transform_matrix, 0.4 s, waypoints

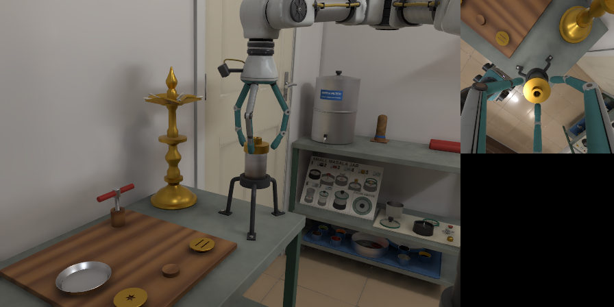R 473 -194 196, 0 0 -100, 23 -97 0, 69, tips 0 -41 199, 37 18 199, -35 22 199. Camera 78 528 400, 52 -81 -27, -84 -55 2
matrix: 0.973 0.229 0.002 0.473 0.229 -0.973 -0.003 -0.194 0.001 0.003 -1.000 0.196; gripper: 0.069; thumb: 0.000 -0.041 0.199; index: 0.037 0.018 0.199; middle: -0.035 0.022 0.199

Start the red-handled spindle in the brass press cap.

matrix: 0.969 0.246 0.001 0.473 0.246 -0.969 -0.002 -0.192 0.000 0.002 -1.000 0.214; gripper: 0.071; thumb: 0.000 -0.042 0.199; index: 0.037 0.020 0.199; middle: -0.036 0.022 0.199
